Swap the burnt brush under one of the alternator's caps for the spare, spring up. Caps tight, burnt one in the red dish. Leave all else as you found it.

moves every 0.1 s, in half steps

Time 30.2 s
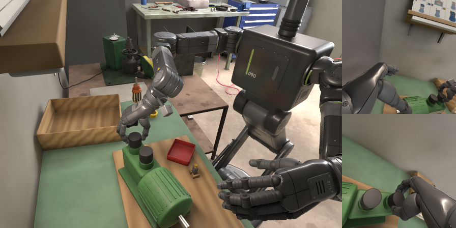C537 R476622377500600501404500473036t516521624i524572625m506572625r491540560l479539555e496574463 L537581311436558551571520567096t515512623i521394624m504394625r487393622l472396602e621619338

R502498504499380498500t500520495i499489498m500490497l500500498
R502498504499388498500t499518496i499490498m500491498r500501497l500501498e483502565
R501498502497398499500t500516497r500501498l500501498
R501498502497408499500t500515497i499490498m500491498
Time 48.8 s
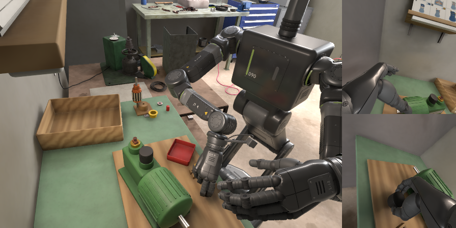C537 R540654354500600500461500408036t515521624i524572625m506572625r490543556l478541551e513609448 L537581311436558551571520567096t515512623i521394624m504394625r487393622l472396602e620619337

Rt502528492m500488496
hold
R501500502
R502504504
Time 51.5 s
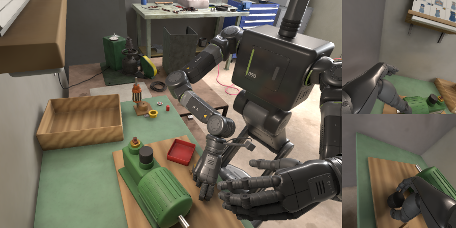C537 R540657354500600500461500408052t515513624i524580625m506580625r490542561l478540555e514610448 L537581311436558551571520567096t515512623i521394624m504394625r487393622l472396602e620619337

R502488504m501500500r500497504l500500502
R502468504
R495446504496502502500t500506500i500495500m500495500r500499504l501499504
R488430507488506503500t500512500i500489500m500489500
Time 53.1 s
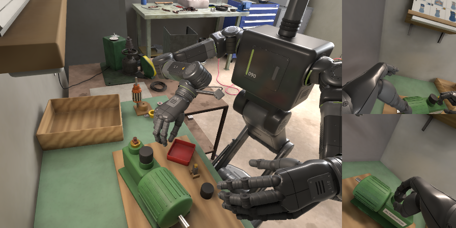C537 R500614368489596476428476435018t515531624i523564626m506564625r490540566l479539560e498598468 L537581311436558551571520567096t515512623i521394624m504394625r487393622l472396602e620619337

R388506537530518483500i500502500
R396508536531516485500e489462500
R407504531527516487500
R430504524520512490500
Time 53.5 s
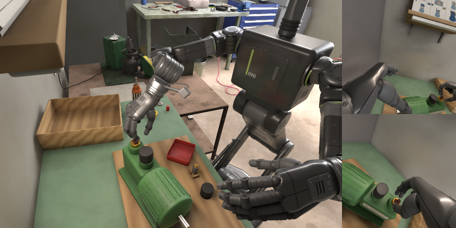C537 R480616375498600496420497441022t515528624i523565626m506565625r490540566l479539560e496591469 L537581311436558551571520567096t515512623i521394624m504394625r487393622l472396602e620619337

R457502516512508493500
R480500510
hold
hold
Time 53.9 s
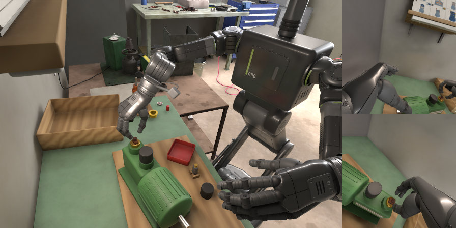C537 R476616377501600500418500443022t515528624i523565626m506565625r490540566l479539560e496589468 L537581311436558551571520567096t515512623i521394624m504394625r487393622l472396602e620619337

hold
R501510502
R501520502501500502500
R499526503
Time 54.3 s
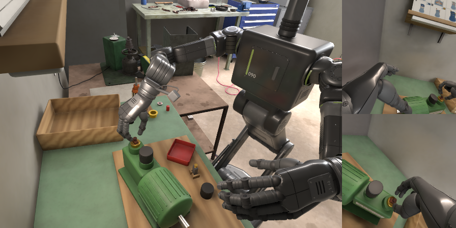C537 R476619377500600500418500443022t515528624i523565626m506565625r490540566l479539560e496591468 L537581311436558551571520567096t515512623i521394624m504394625r487393622l472396602e620619337

R501522502
R500520504
R502518504
R501510502
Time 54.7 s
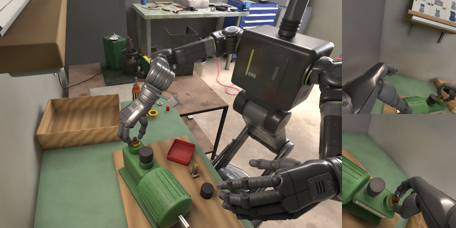C537 R476624377500600501418500443022t515528624i523565626m506565625r490540566l479539560e497593469 L537581311436558551571520567096t515512623i521394624m504394625r487393622l472396602e620619337

R501502502
hold
Rt500502500i500497500m500498500
Rt500504500i500495500m500495500
Ri500494500
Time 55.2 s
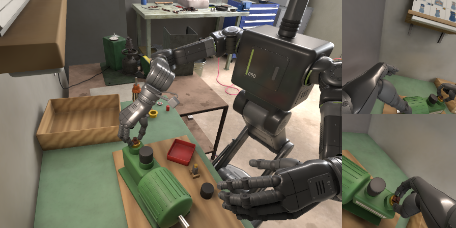C537 R476624377500600500418500443018t515530624i523563626m506563625r490540566l479539560e497593469 L537581311436558551571520567096t515512623i521394624m504394625r487393622l472396602e620619337

R501498502t500503500i500494499m500495500
Rt500503500i500494499m500495500
Ri500499500m500495500
Rt500501500i500501500m500501500
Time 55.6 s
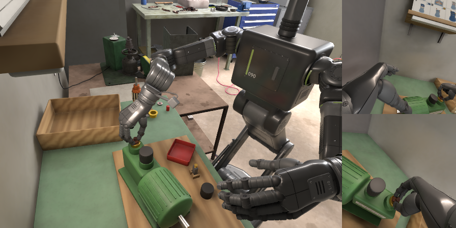C537 R476624377500600500418500443011t515533624i524559625m506558626r490540566l479539560e497593469 L537581311436558551571520567096t515512623i521394624m504394625r487393622l472396602e620619337

Rt501505499i499497499m500498499r500500499l500500499
Rt501511496i499494498m499494497r500500497l500500497
Rt502516495i499492497m499491496l501500497
Rt502514495i499492497r500500497
Rt502514495r500500497l501501497
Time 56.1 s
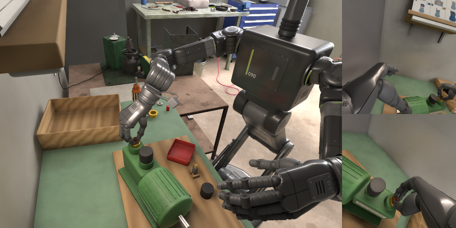C537 R476624377500600500418500443007t515535624i524557625m506557625r490540563l479539557e497593469 L537581311436558551571520567096t515512623i521394624m504394625r487393622l472396602e620619337

Rm500492496r500500497
Rr500500497l500500498
Rr500500497l500500498
hold
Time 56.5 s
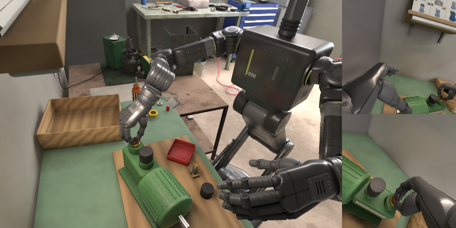C537 R476624377500600500418500443007t515535623i524557625m507557625r491540559l479540554e497593469 L537581311436558551571520567096t515512623i521394624m504394625r487393622l472396602e620619337

R502490504r500501498l500501498
R502476504
R501464502
R501458502r499501499l500501499
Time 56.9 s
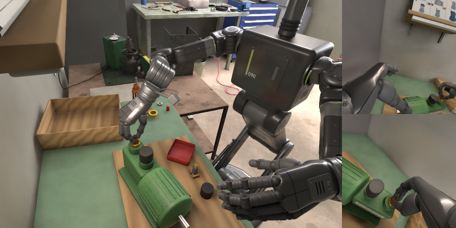C537 R476620377500600500418500443007t515535623i524557625m507557625r491541557l479541552e496592468 L537581311436558551571520567096t515512623i521394624m504394625r487393622l472396602e620619337

R502456504
R502452504e496472495
R515452511495498504500t501514495r500502499e493478509
R540460525490496513500e491494530
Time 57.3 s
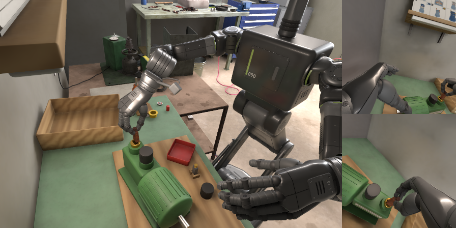C537 R477611377499600499418498442006t515536623i524557625m507557625r490542556l478542551e496587468 L537581311436558551571520567096t515512623i521394624m504394625r487393622l472396602e621619337

R567476537482492520500t500507498i499495499m499495498r500501500e490514549
R587494549478490526500t500503499i499497499m499497499r500500502l501499501
R594514555477490529500r500499503l501499503
R595532554477490529500t500505499r500499503
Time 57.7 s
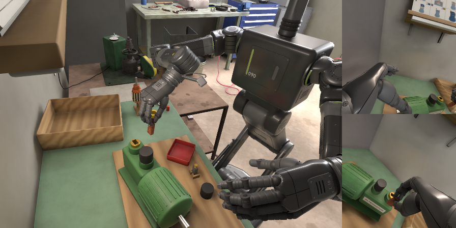C537 R490609384484598487423480439008t515534624i524557625m506557625r490542557l479541552e494592479 L537581311436558551571520567096t515512623i521394624m504394625r487393622l472396602e621619337

R589552550478490526500m500497499r500499502
R581574545483488522500r500499502l500499501e514558546
R570590539485488517500e520562544
R559598534487490512500i500498500m500497499l500500501e524562542
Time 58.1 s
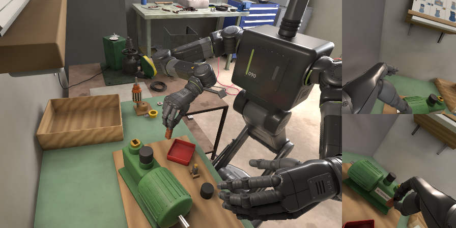C537 R508623393468590471434457438006t515535624i523556625m506556625r490541561l479540555e497604489 L537581311436558551571520567096t515512623i521394624m504394625r487393622l472396602e620619337

R553600530489492509500t500505499e527562539
R547594526490492508500t500507498i500497499m500497498
R541582522492492507500t500508498i499496499m500496499r500501499l500500499
R529562518494494507500t501509497i499495498m500495498
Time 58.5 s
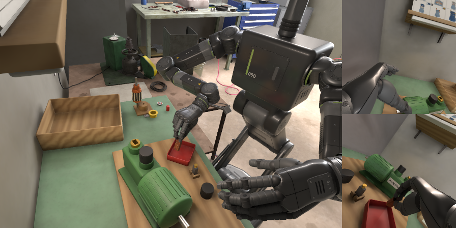C537 R517642398465586463441449438005t515536624i524556625m506555625r490541561l478540555e502615496 L537581311436558551571520567096t515512623i521394624m504394625r487393622l472396602e620619337

R518538512t501510497r500501498
R509516507t501512496i499494498m500494497l501501499
R503502503t501513496r500500498l501501498
Rt501514495i499494498m499493497
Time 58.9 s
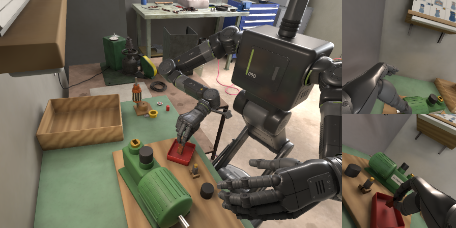C537 R520647399464585461442447438004t515536624i524555625m507555625r490542559l479541553e505618498 L537581311436558551571520567096t515512623i521394624m504394625r487393622l472396602e620619337

Rt501515495i498493498m499492497r500501498
R499498503499500503500
R499506503495500504500t502516495m500491496l500501499
R501516502490500508500i499492497r499500499e507508506
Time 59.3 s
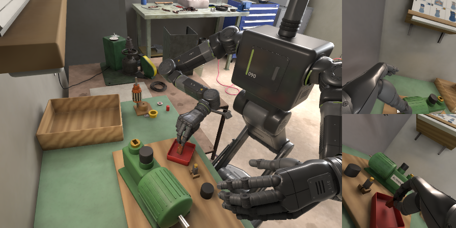C537 R519647399463584460443446438003t514537624i523555625m506555626r490543557l479541552e505619498 L537581311436558551571520567096t515512623i521394624m504394625r487393622l472396602e620619337

R502522504489500509500
R503520503489500511500t501512496i499494498m499493497r500500499
R502514504t500504499i499498500m499498499r501500500
Rt500499500i499501500m500501500
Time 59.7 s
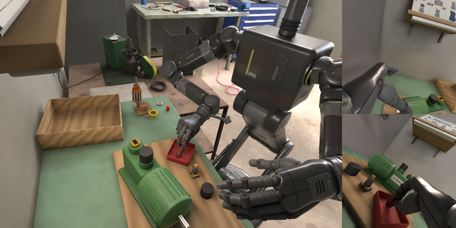C537 R519651399458579455446438442003t515537624i524555625m507555626r490543556l478542551e507621500 L537581311436558551571520567096t515512623i521394624m504394625r487393622l472396602e620619337

R501502502500500500500t500499500i499502500m500501500
Rt500499500i500502500m500502500
Rt500498500i500503500m500503500
Rt500494500i500507500m500508500r500500502l500499501
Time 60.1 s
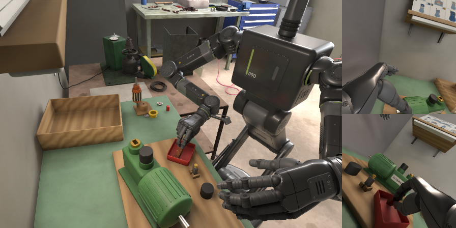C537 R520651399457579455447438442008t514534624i524557626m506557626r491543557l479542551e507621500 L537581311436558551571520567096t515512623i521394624m504394625r487393622l472396602e620619337

Ri500509500m500510500r500497503l500498504
Rt501497500i500508500m500506500r499498506l500499503
Ri500503500r499500504l501498503
Ri500499500m500499500r500500503l501499504
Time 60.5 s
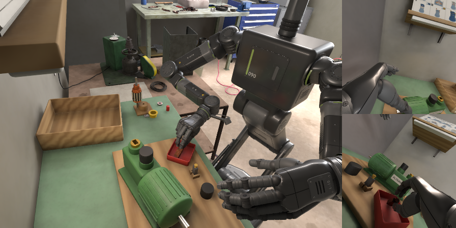C537 R520651399458579455447438442022t515529624i523566626m506566626r490540561l478540555e507621500 L537581311436558551571520567096t515512623i521394624m504394625r487393622l472396602e620619337

Rr500500502l500499504
Rr500500502l500500503
Rr500500502
Rr500500502
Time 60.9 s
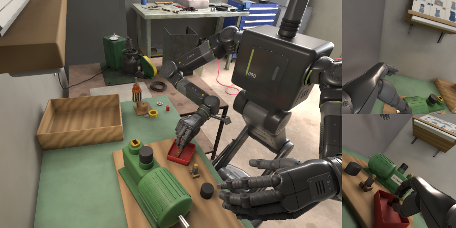C537 R520651399458579455447438442021t515529624i523564626m506565626r490541564l479539559e507621500 L537581311436558551571520567096t515512623i521394624m504394625r487393622l472396602e620619337

hold
hold
hold
R502480506
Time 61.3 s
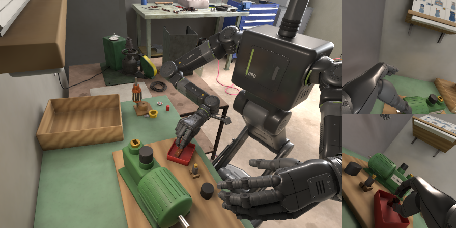C537 R520651399458579455447438442021t515529624i523564626m506565626r490541566l479539559e507621500 L537581311436558551571520567096t515512623i521394624m504394625r487393622l472396602e620619337

R507462508t500499500i500501500m500501500
R512448502502504495500
R517448493506508489500e493496457
R516460476512514482500e498502432
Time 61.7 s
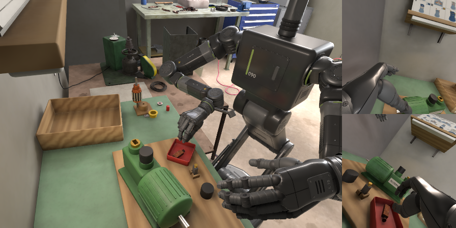C537 R522642399460582458442442443022t515528624i523565626m506566626r490541566l479539559e506620496 L537581311436558551571520567096t515512623i521394624m504394625r487393622l472396602e620619337

R515480463515518479500e509510416
R512496456518520475500e518514411
R512500456518520475500e521512414
R512502456518520475500e526510416
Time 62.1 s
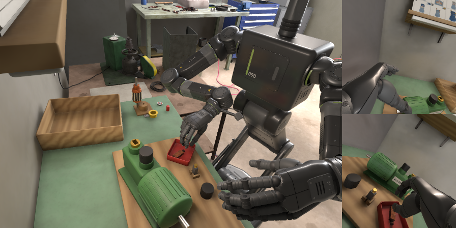C537 R524642391469591472428458445023t515528624i523565626m506566626r490541566l479539559e508622480 L537581311436558551571520567096t515512623i521394624m504394625r487393622l472396602e620619337

R514500455516520476500e530508419
R513502458516520476500e532506424
R511502459515520474500e533502426
R510502457515520474500
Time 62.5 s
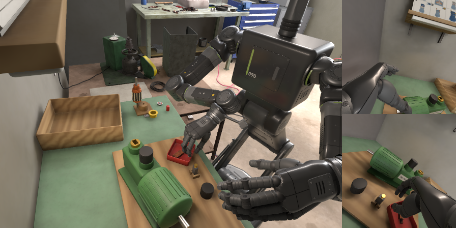C537 R528643383483598487415478453023t515528624i523565626m506566626r490541566l479539559e515624464 L537581311436558551571520567096t515512623i521394624m504394625r487393622l472396602e620619337

R510502457516520476500
R510502461515518479500
R509502468514516481500
R506500483508510488500
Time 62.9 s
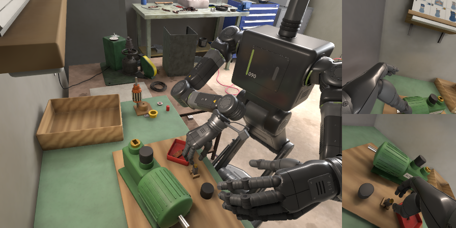C537 R530644374499600500407499464023t515528624i523565626m506566626r490541566l479539559e521623452 L537581311436558551571520567096t515512623i521394624m504394625r487393622l472396602e620619337

R502498495
hold
hold
hold
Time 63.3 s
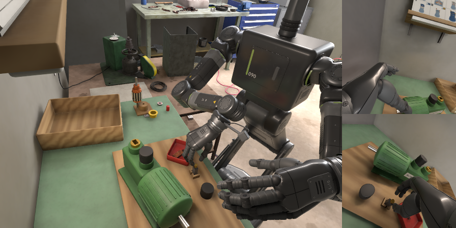C537 R530644374499600500407499464023t515528624i523565626m506566626r490541566l479539559e522623450 L537581311436558551571520567096t515512623i521394624m504394625r487393622l472396602e620619337

R501510502
R500524500
R501532502
R501530502
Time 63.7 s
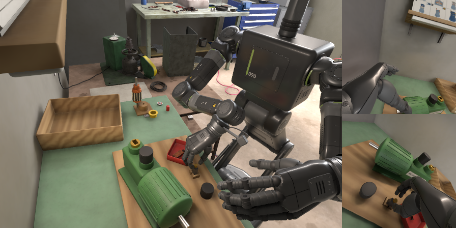C537 R530648374499600500407499464023t515528624i523565626m506566626r490541566l479539559e523624451 L537581311436558551571520567096t515512623i521394624m504394625r487393622l472396602e620619337

R501526502
R499524503
R500514504
hold
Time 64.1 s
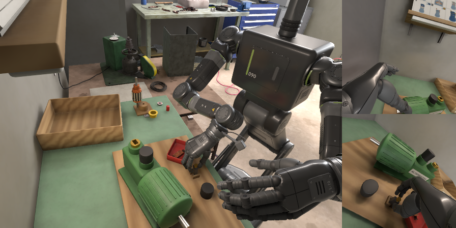C537 R530653374499600500407499464023t515528624i523565626m506566626r490541566l479539559e524626453 L537581311436558551571520567096t515512623i521394624m504394625r487393622l472396602e620619337

R501498502
Rt500503500i500497500m500497500
Rt500506500i500494500m500494500
hold
Rt500505500i500494500m500494500
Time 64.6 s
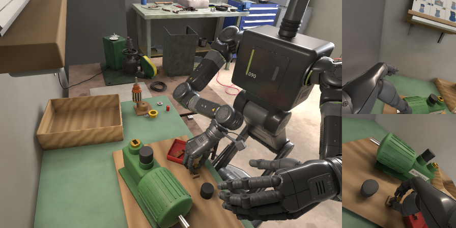C537 R530653373499600500407499464013t515533625i524561626m506561626r490541566l479539559e524626453 L537581311436558551571520567096t515512623i521394624m504394625r487393622l472396602e620619337

Rt500505500i500494500m500494500
Rt500500499i500499500m500497500
Rt501506498i500498499m500498499
Rt501511496i499496498m500497497r500500498l500500498
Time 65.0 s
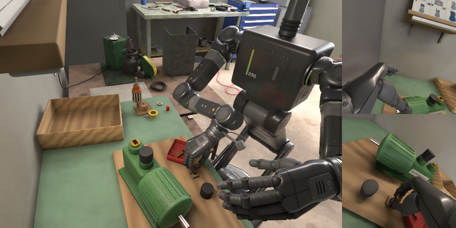C537 R530653373499600500407499464011t515533625i524558626m507558626r490541566l479539559e524626453 L537581311436558551571520567096t515512623i521394624m504394625r487393622l472396602e620619337

Rt501514496i499494498m499496497r500500497l501500497
Rm499495497
Rt501512497i499494498r500500497l501501497
Rr500500497
